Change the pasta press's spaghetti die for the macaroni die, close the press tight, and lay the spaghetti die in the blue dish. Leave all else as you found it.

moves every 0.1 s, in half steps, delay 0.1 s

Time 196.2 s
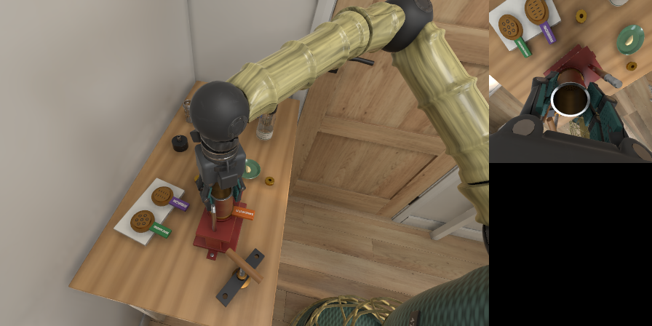C552 R497619314500600500592500538053e592552388

R541462511500492500500
R576472520500486500500
R601496533500478500500
R612522543499470498500
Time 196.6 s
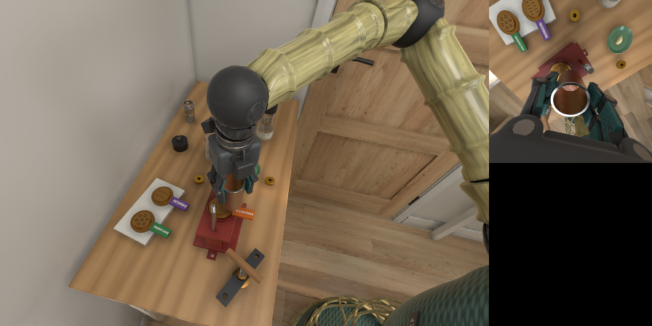C552 R506613317500600501590500543053e601550391

R596554551499464498500e590558557
R570576557499456498500
R539594555501438497500
R513594546501426497500
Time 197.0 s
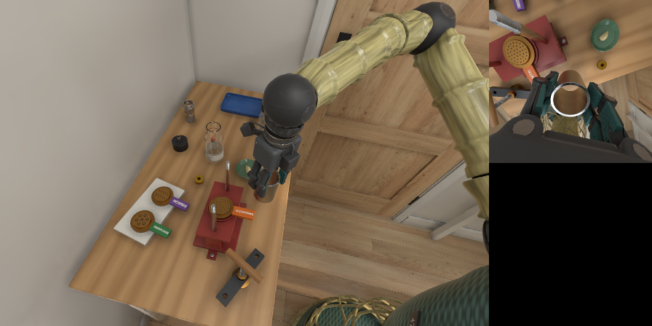C552 R525621326500600500578500562053e620561403

R502576530501426497500
R500552515500438500500
R502532504501464502500
R500522500
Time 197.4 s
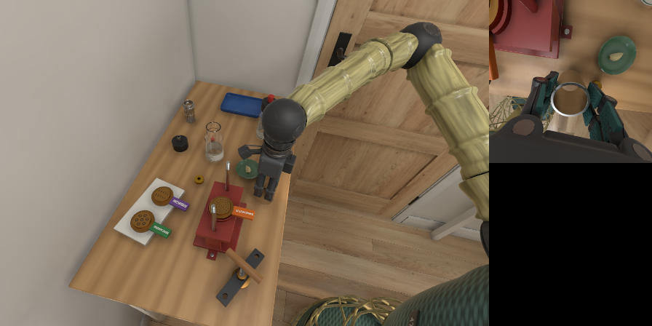C552 R528641335501600500532500595053e623573408

R499510498500498500500
R499502498
hold
hold
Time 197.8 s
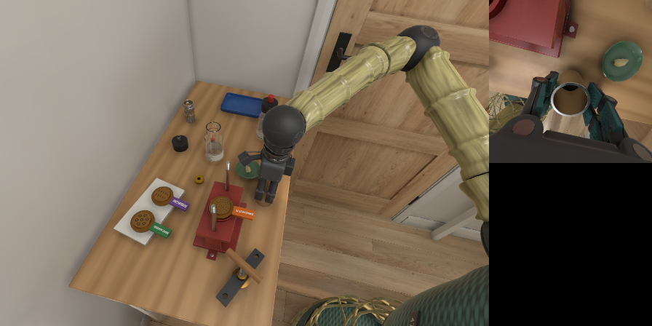C552 R528644336500600500526500597053e623574408

R500504500500500500517
hold
hold
hold
hold
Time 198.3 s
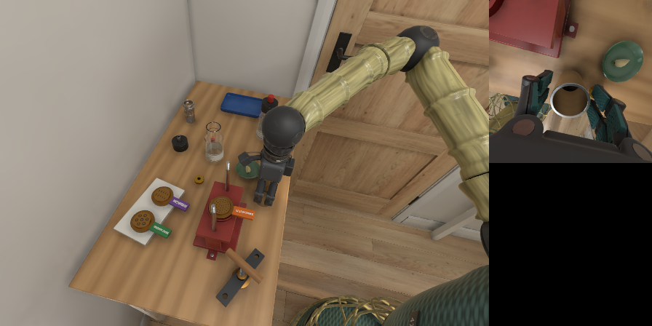C552 R528645336500600500526500597070e623575408

hold
R499478498
R499456498
R497438493e499478494
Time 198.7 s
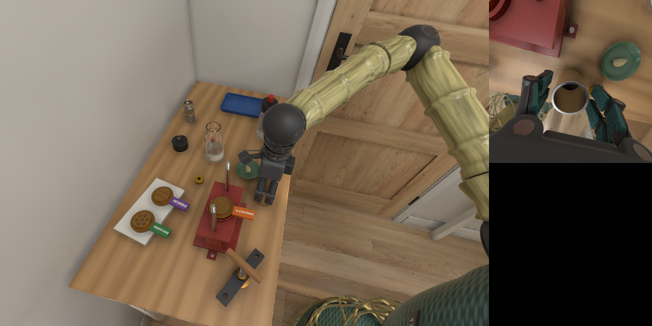C552 R528643336500600500526500597070e624574408

R490428482e486472488
R475424461e462458477
R459424435499498498472e435450465
R448436420499496498500e419452458
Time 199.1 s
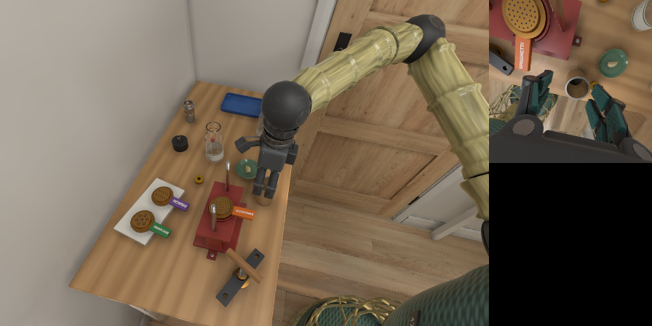C552 R524626330500600500526500597069e620567405

R448458418500496500500e417462457
R455490430500496500500
R466518447
R481532471
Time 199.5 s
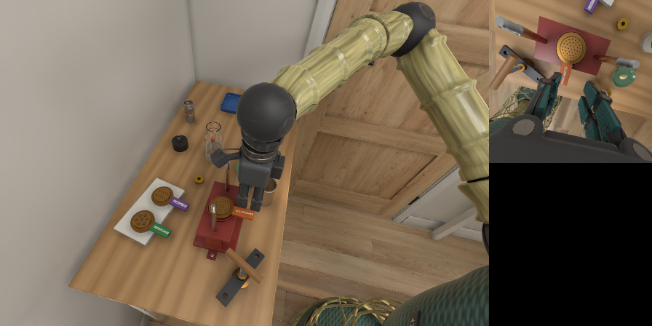C552 R514619313501600500523499597042e603559396

R493530490
R500518500
R500506500
hold
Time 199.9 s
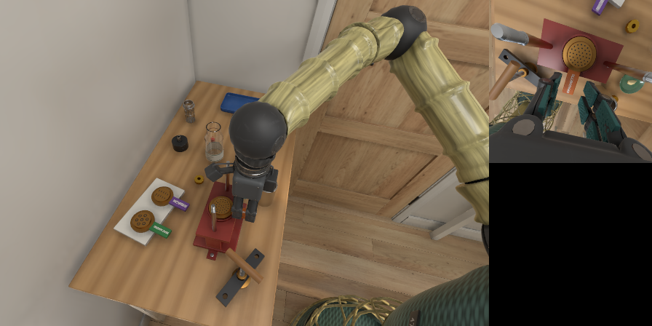C552 R512625311501600500523500597042e598560395

hold
R500512500
R502522499501498502500
R502530499
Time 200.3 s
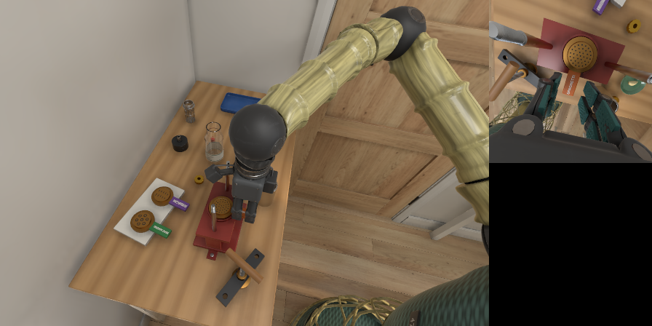C552 R512626311501600500523500597042e598561395

R502530499499500503500
R500524500
R498516501
R499508498
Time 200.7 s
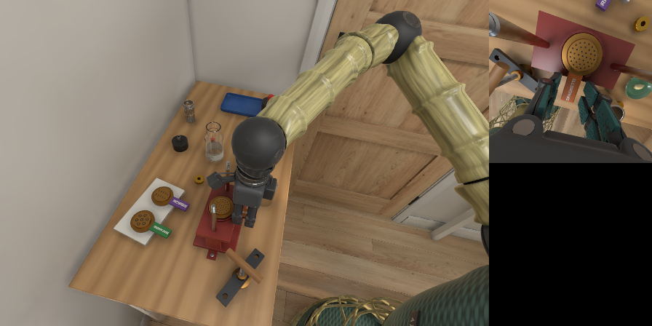C552 R512632311499600500522500597042e598563396

hold
hold
R500500500500500500492
hold
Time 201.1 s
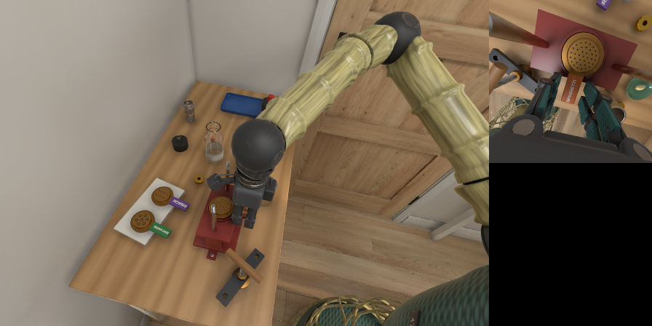C552 R512633311499600500522501597041e598564396

hold
hold
R500500500500500500466
hold
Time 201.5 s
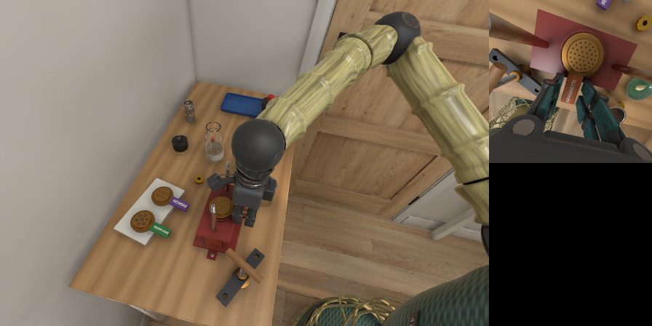C552 R512633311499600500522501597030e598564396

hold
hold
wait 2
R504484498
R513468499
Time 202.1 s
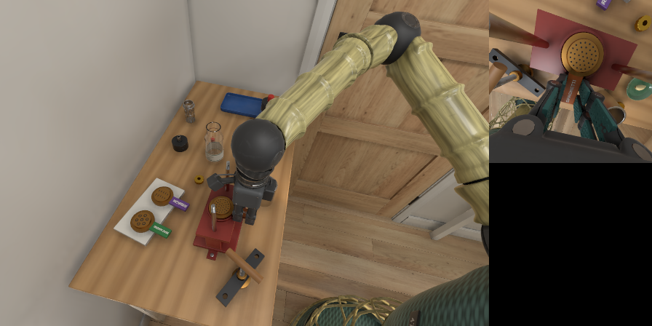C552 R512633311499600500522501597023e598564396

R536452502500502500500
R561440511500504500500
R571440533500506500500e578488525
R563446560500508500500
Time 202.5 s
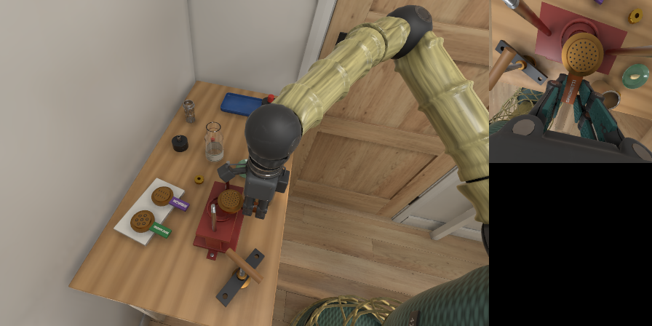C552 R520624312500600499524501597023e605560398

R538460588500506500500
R513472607502506499500
R492484619502506499500
R478492621500506500500
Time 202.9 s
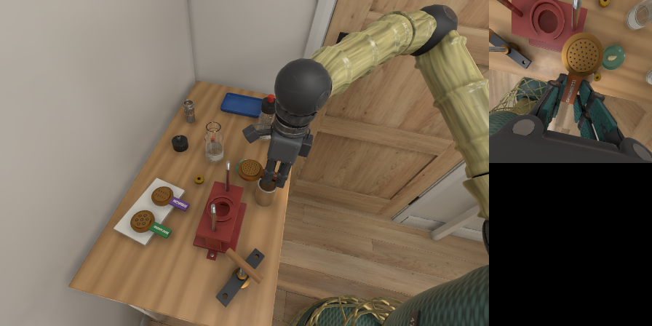C552 R528615330499600499529501596023e624562404

R469496620
R464500620503504501500
R460502619503506501500e510522509
R457502618503506501500e501520506
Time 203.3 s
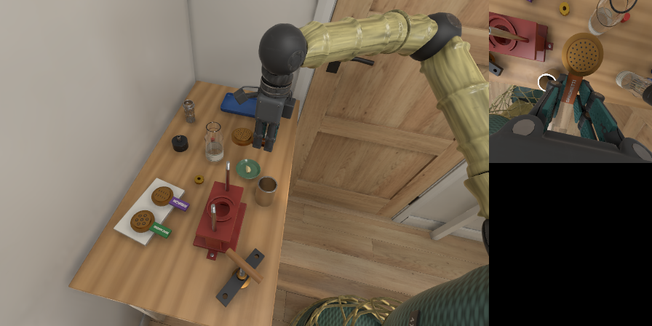C552 R522614356500600499532501595023e631566407

R459506618503506501500e498518505
R461508617503506501500
R468516618503508503500
R476526617503508503500
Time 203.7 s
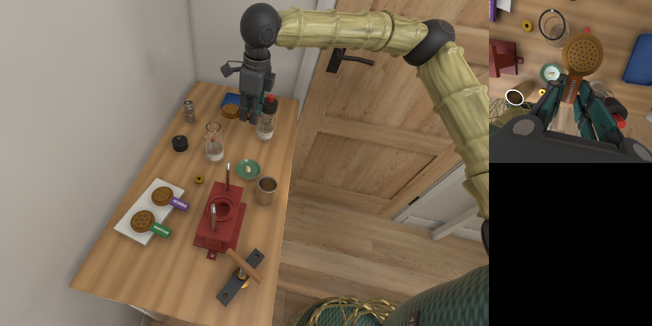C552 R514616382500600498536501593023e631571408

R489534618503506501500
R500540617503504501500
R510548615503506501500
R517550612
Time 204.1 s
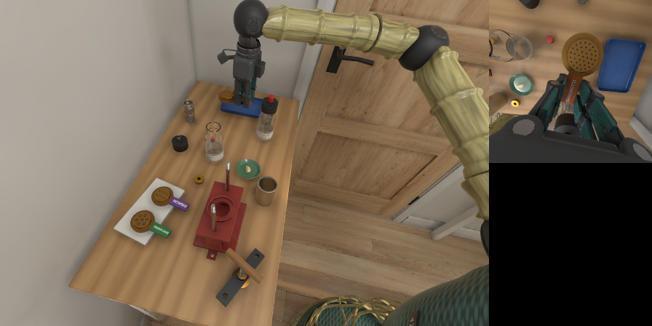C552 R511622404500600499540501591023e631575410

R524552607501504502500e520536511
R525554600503504501500
R522548582503504501500
R517538560
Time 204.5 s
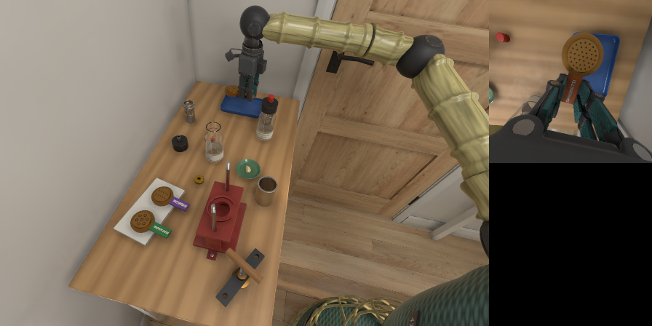C552 R515635431500600499544501590023e634582412

R509530531
R502526510
R500514500
hold
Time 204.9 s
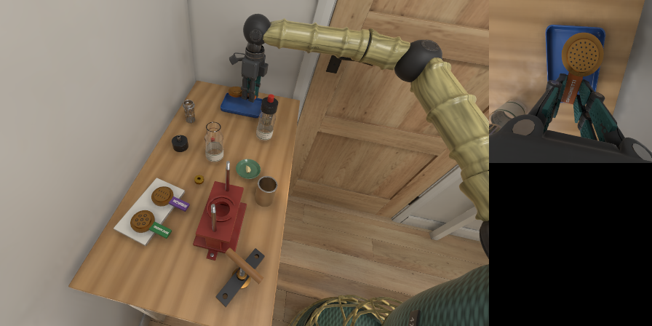C552 R518643439500600499545501589023e635585412

hold
hold
hold
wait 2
R499494498
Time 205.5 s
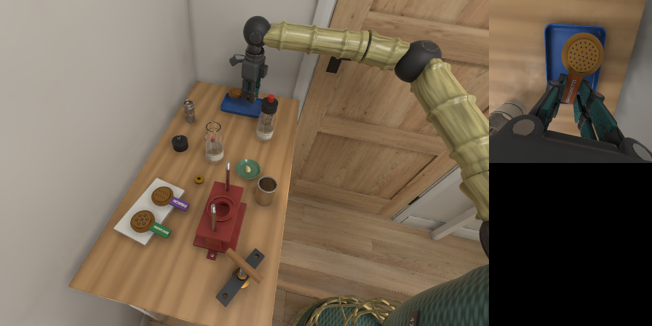C552 R518644439500600499545501589023e636585413

hold
hold
hold
R501508497
R501520497501502502500
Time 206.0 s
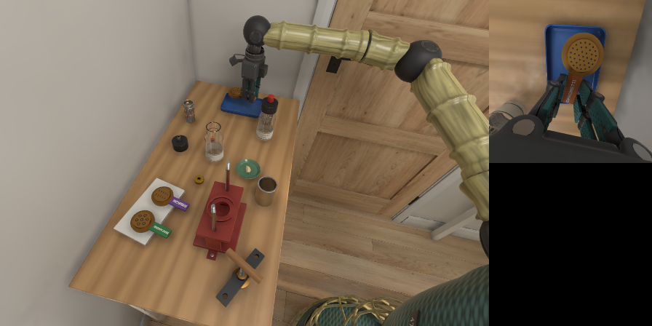C552 R518643439500600499545501589023e636585413

R501530497
R501534497
R501532497
R500522500
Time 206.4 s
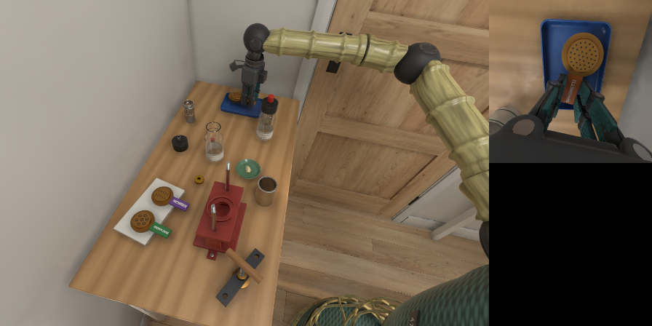C552 R518650439499600499545501589023e636587413

R500514500
R499508498
hold
hold
